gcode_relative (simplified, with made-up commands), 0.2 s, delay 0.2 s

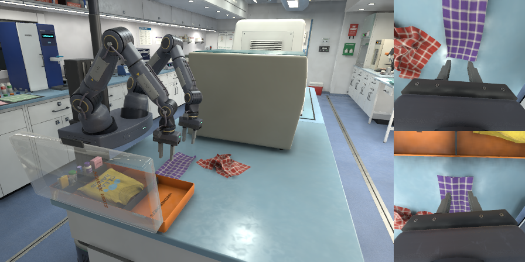R 443 -165 98, -9 5 -99, -99 -11 8, 40. L 459 40 101, -8 -7 -99, -100 1 8, 40. Base. Camera 932 -1031 579, -35 87 -34, 93 38 2

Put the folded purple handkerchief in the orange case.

T1 G91 G1 X0.5 Y6.9 Z-0.6 A0.5 B-0.8 C6.9 S39.9
T2 G91 G1 X0.4 Y8.0 Z2.7 A-0.2 B-0.5 C0.0 S36.9
